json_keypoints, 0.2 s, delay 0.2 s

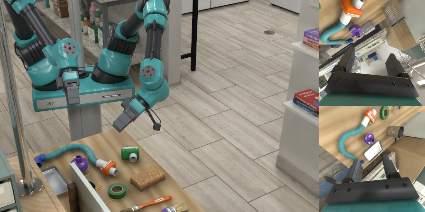R 604 -81 223, 60 1 -80, 80 7 60, 54. L 735 58 181, 31 -80 -51, 79 -8 61, 80. Camera 2084 -154 1032, -84 22 -50, 26 97 0
{"right": {"points": [532.0, -81.4, 319.2, 574.9, -83.2, 201.2, 633.8, -78.0, 245.7]}, "left": {"points": [697.5, 154.5, 241.8, 774.7, 54.5, 211.0, 695.6, 62.2, 150.3]}}

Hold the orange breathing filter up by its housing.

{"right": {"points": [541.5, -67.1, 304.2, 587.5, -61.8, 187.4, 644.8, -72.9, 233.0]}, "left": {"points": [745.5, 128.6, 229.0, 793.0, 18.5, 178.7, 714.9, 53.7, 127.2]}}
